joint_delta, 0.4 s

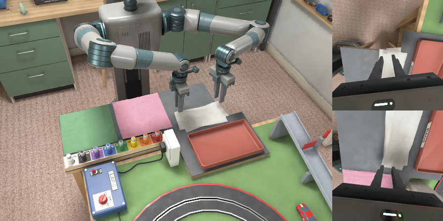R joints 115 1 -110 104 -75 67 7, 496 103 76, 9 0 -100, 100 -1 9, 28. L joints 88 61 -79 126 90 -97 -12, 502 317 76, 8 1 -100, 97 25 8, 31. Torso joints 560. Camera 1376 -290 1130, -62 23 -75, 33 94 1

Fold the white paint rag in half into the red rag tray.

R488507499474511510466502 L495469498452494491676500
